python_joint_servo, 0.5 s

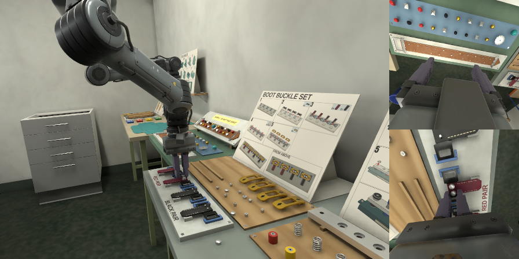R joints -10 35 -40 96 -38 -60 -7, 218 -204 838, 0 -1 -100, -100 1 0, 17. L joints -13 -2 9 113 3 -100 -12, 350 303 1002, 0 0 -100, 0 -100 0, 94. Torso joints 675. Base. Camera 28 -943 1130, 31 93 -20, 94 -33 -7
right.servo_j([-0.174, 0.603, -0.704, 1.682, -0.661, -1.045, -0.120])
right.gripper.move(0.017)
left.servo_j([-0.225, -0.028, 0.159, 1.969, 0.050, -1.743, -0.209])
left.gripper.move(0.094)
torso.move(0.675)
base.move(0.000, 0.000, 0.000)

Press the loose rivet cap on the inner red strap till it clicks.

right.servo_j([-0.174, 0.590, -0.658, 1.699, -0.736, -1.064, -0.090])
